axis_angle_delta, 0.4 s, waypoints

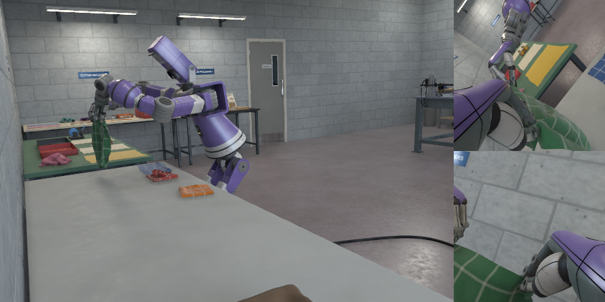R 577 -150 1101, 49 42 -77, 82 8 57, 0, tips 16 42 125, 23 50 126, 7 48 125, -13 47 122. L 577 39 1102, 23 -15 -96, 19 98 -11, 0, tips 15 -44 122, 22 -56 126, 4 -53 125, -13 -49 122. Base. Camera 905 1916 1257, -47 -86 -18, -87 48 -5

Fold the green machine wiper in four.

right position: 5.3 -0.7 0.0; rotation: -0.33 -0.82 -0.47 2.1; thumb: 0.3 3.5 -1.9; index: -0.5 -2.2 -1.1; middle: -0.2 -0.9 -0.5; ring: 0.0 0.1 0.0
left position: 5.3 -0.7 0.0; rotation: 0.35 -0.93 0.13 10.0; thumb: 0.4 -2.7 -1.5; index: -0.3 2.0 -1.0; middle: 0.1 0.9 -0.4; ring: 0.0 -0.1 0.0
base: 0.1 0.0 0.0
